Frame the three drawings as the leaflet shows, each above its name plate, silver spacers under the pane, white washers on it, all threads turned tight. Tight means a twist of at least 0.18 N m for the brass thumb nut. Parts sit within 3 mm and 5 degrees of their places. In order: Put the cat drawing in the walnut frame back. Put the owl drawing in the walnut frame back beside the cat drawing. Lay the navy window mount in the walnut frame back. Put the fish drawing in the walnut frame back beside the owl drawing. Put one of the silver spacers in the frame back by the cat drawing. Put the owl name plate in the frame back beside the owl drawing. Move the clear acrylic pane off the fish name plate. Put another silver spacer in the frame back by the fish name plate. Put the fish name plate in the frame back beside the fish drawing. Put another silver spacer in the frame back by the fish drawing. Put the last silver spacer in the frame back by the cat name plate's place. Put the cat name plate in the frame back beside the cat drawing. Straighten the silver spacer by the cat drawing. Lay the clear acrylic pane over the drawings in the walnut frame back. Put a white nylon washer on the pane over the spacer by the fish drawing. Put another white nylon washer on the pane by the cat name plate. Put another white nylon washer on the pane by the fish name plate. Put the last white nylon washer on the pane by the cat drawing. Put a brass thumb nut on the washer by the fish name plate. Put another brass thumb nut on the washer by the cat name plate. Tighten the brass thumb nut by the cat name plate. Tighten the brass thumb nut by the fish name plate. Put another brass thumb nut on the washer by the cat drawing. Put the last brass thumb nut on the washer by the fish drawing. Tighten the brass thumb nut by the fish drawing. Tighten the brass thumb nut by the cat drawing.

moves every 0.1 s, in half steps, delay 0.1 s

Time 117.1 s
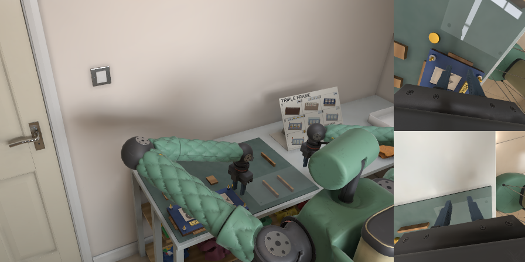C532 R642783612499600500545500411036e762717574 L552782568499600499560500420036e450684504

L545500508502528500500
L522498503500514500500
hold
hold
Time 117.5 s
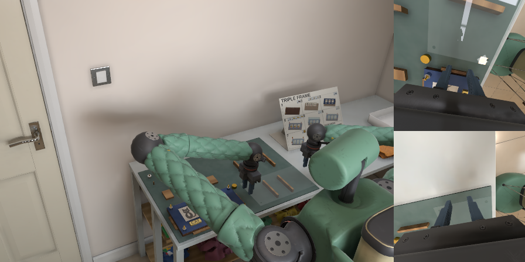C532 R642782611499600500545500411036e762717574 L561782570499600500545500411036e457684513

hold
R498516498 L500518498
R499536496 L500536498
R497544496 L500544500
